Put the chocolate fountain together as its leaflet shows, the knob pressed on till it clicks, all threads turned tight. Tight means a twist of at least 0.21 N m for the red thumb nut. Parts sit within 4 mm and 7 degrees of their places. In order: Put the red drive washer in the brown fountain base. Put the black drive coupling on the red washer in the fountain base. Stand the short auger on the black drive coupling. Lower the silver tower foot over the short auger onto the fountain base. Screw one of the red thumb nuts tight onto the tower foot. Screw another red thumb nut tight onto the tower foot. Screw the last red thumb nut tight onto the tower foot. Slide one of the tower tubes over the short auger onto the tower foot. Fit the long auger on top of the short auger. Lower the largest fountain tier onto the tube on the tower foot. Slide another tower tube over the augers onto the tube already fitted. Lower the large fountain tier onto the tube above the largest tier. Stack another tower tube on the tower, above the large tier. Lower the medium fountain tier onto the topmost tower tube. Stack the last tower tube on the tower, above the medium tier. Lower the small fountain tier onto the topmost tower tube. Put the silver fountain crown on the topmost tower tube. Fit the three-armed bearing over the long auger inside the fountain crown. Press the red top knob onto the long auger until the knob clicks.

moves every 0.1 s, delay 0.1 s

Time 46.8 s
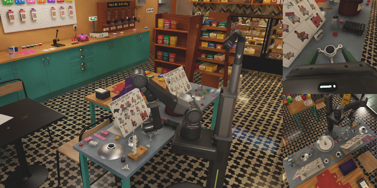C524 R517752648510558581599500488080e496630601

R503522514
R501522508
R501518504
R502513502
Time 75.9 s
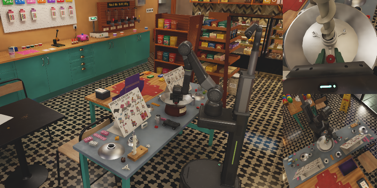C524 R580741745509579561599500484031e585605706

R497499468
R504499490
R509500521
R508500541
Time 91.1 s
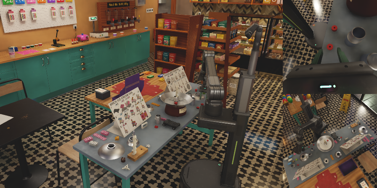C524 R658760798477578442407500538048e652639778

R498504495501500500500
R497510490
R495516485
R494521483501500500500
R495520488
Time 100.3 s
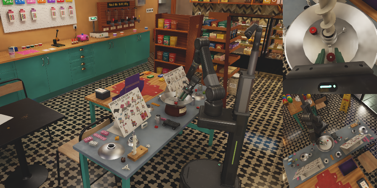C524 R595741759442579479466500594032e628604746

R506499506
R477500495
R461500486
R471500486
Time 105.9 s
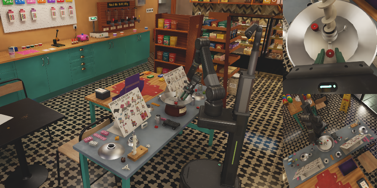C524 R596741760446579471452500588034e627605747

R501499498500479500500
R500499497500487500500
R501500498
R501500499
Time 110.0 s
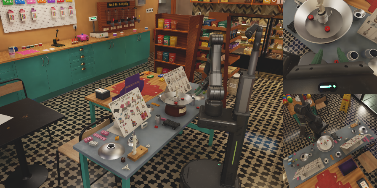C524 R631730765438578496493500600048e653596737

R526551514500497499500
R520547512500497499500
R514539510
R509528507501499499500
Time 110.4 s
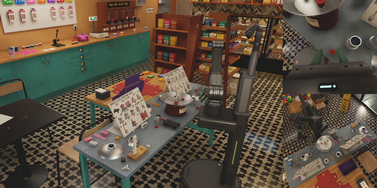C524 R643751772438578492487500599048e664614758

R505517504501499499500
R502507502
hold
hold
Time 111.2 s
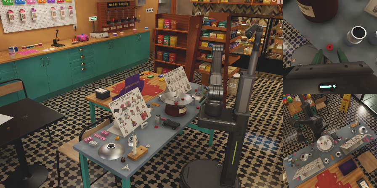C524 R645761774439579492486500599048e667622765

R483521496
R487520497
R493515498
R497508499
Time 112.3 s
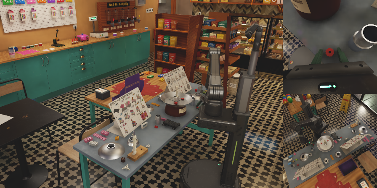C524 R638771773439579491486500599044e663631772

R500500499500500500460
R500500499500500500472
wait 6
R499494499
R499486499500499500500
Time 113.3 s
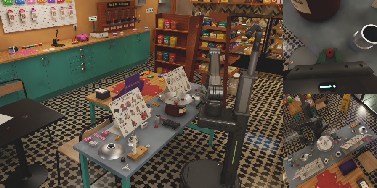C524 R638771773439579491486500599027e663630772

R499472499500493500500
R497461499500485500500
R495453499500474500500
R492450499500465500500
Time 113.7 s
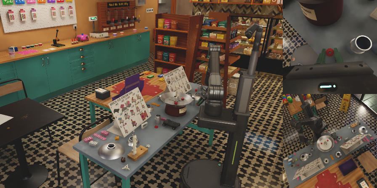C524 R638759773440579485475500597027e659621766

R488449500500461499500
R483450501500460499500
R477453503500460500500
R470456504500461501500
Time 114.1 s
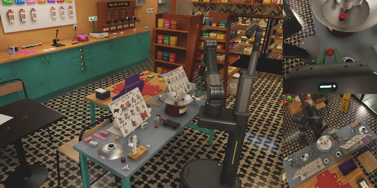C524 R632735773462580453422500563027e641607752

R463462504500461500500
R457468503500461500500
R452476502499460500500
R449484500499461500500
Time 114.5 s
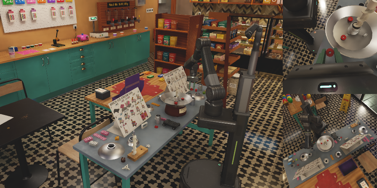C524 R618720775491580440401500516027e627605747

R448493497500461501500
R449501494500461501500
R452507490499461500500
R455513488500462500500
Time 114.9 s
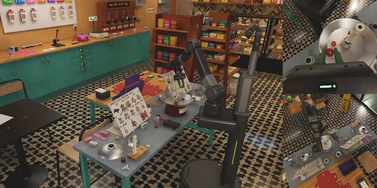C524 R592717775531579447413500450027e601611740

R459517485500462500500
R464520483500462500500
R470523484500466500500
R477524486500473500500
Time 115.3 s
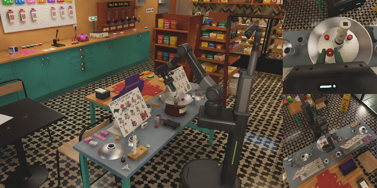C524 R575725768555579472455500411027e583617730

R487520492500484501500
R496515497
R501508499
hold
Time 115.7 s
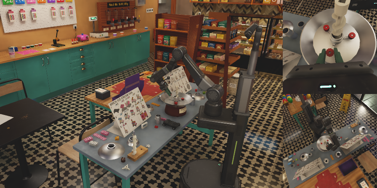C524 R570733766559579484474500403027e578621728

hold
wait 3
R501499500
hold
hold
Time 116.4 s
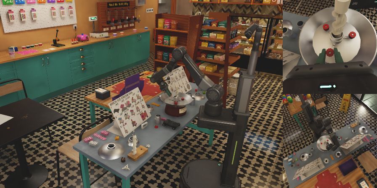C524 R570734766559579484474500403027e578621728

hold
R502503498
R502507498
R501509498
R501510499
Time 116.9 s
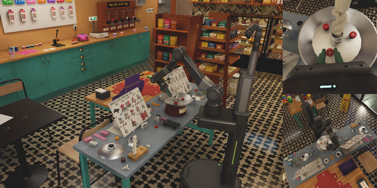C524 R570735766559579484474500403027e578621729

R501509499
R501508499
hold
R501501499500500499500
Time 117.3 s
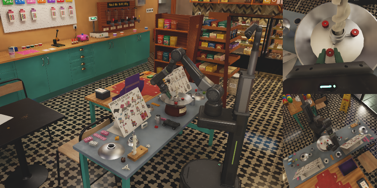C524 R570739766559579484474500403027e576624730

hold
hold
R501501498501512500500
R501501498501523500500
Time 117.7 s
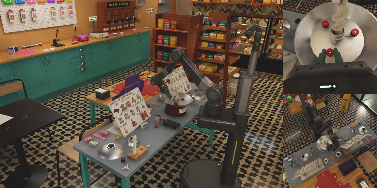C524 R570739766560579484474500403027e576624730

R501501498500528500500
R501501498501528500500
R501501498501528500500
R500501498500527500500
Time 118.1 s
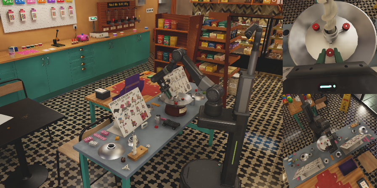C524 R570740765549579463440500420027e579626736

R501501498500517500500
R501501499
hold
hold
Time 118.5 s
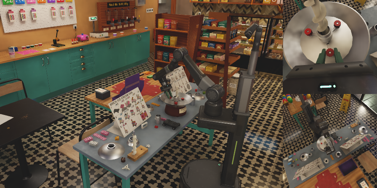C524 R569740765538579451421500438027e582626740

R501501499501500500510
R501501499501500500504
R496502503500494500500
R486504509500483500500
R491505504501481501500
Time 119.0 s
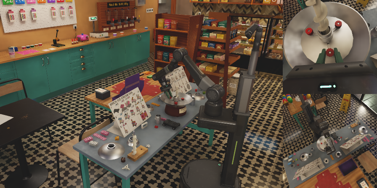C524 R569740765542578454426500433030e582626740

R515503484501490500500
R529500477
R521498488500500501500
R499498507
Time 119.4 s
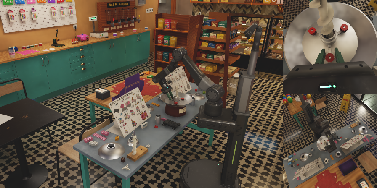C524 R574741761548579461436501423031e580624736

R475499524
R470500524
R483500509
R504499489
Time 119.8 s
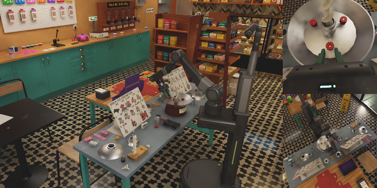C524 R565741769548578460436500423031e577630739

R526498474
R531499476
R519498489
R498499508
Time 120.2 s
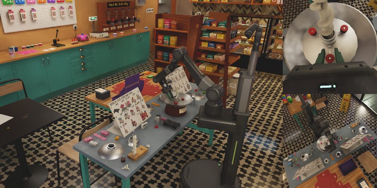C524 R574741761547579461436500423031e580624736

R476500524
R470501524
R482500510
R504499490
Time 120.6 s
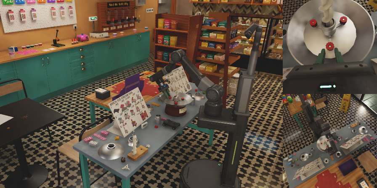C524 R565741769548578460436500423031e577630739

R526498474
R531499475
R519499489
R497499509
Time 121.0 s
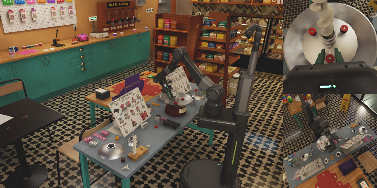C524 R574741761547579461436500423031e581623736

R475500524
R470500523
R482500509
R504499490
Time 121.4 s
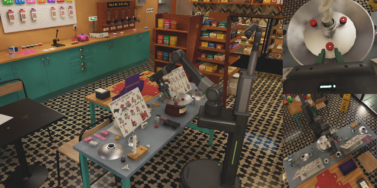C524 R565741769548578460436500423031e577630739

R526499475
R531499475
R520498489
R498499509
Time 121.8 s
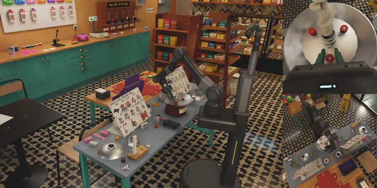C524 R574741761547579461436500423031e581623736

R475500524
R470500523
R482500510
R504499490
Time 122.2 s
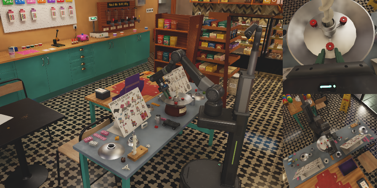C524 R565741769548578460436500423031e577630739

R526499474
R531499475
R519499489
R497499509
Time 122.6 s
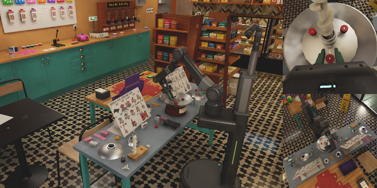C524 R574741761547579461436500423031e581623736

R475500524
R470500523
R482500510
R494499498
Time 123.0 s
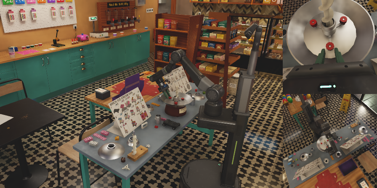C524 R565741769548578460436500423031e577630739

hold
hold
hold
R519499484
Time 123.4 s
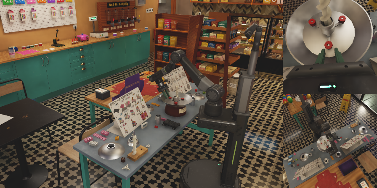C524 R564741769547579460436500423031e577630739

R534499472
R528498479
R510499498
R486500518
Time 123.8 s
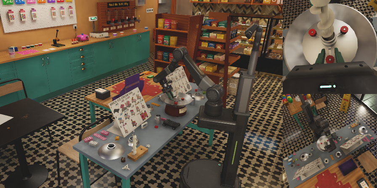C524 R574741761547579461436500423031e581623736

R470500526
R475500518
R492500500
R515499481
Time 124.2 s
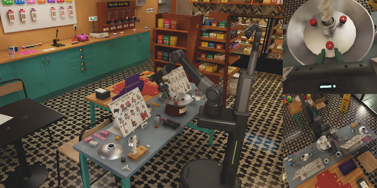C524 R565741768548578460436500423031e577630739

R531498472
R527498481
R510499498
R485500517
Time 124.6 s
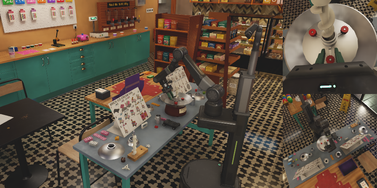C524 R574741761547579461436500423031e581623736

R469500526
R475500518
R492499501
R516498481
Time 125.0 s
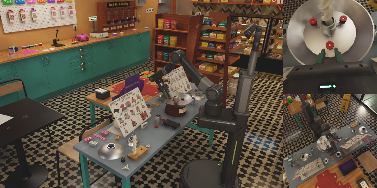C524 R565741769548578460436500423031e577630739

R532499472
R526499481
R509499498
R485500517
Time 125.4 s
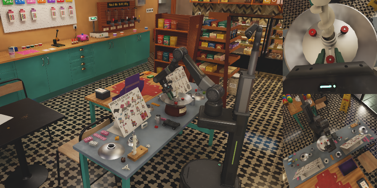C524 R574741762547579461436500423031e581624736

R470500526
R475499518
R492499501
R516499481
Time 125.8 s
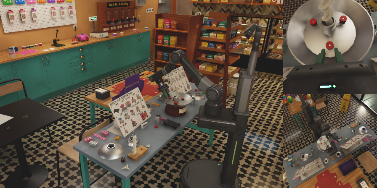C524 R565741769548578460436500423031e577630739

R531499472
R526499481
R509499498
R486500517
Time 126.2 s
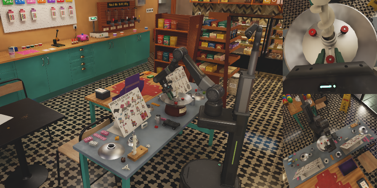C524 R574741761547579461436500423031e581624736

R472500524500500500503
R487499510
R510499490501499500500
R514498487501490500500
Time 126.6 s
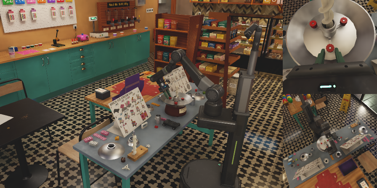C524 R569741766548579461436500423034e579627738

R506499495500481500500
R501500500500478500500
R501500501500479500500
R501499500500487500500
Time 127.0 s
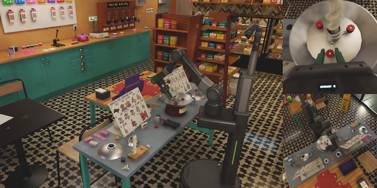C524 R571741765556579475459500409034e577625733

hold
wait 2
R501499499500500500466
hold
hold
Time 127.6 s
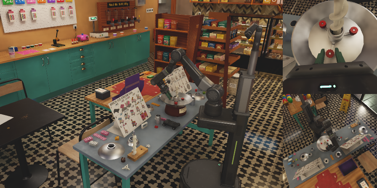C524 R571741765558579479466500406034e576625731

hold
hold
hold
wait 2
R501500498500510500500
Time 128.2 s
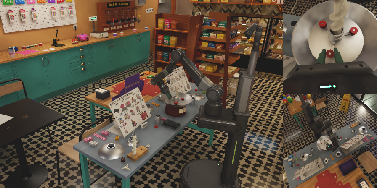C524 R571741765558579479466500406027e576625731

R500500497500519500500
R500500497500523500500
R500500497500523500500
R500499498500523500500
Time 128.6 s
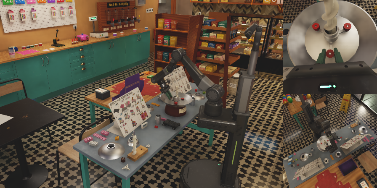C524 R571741765550579464442500419027e578626735

R500499498501523500500
R500499498501523500500
R499499498500521500500
R500499499500514500500
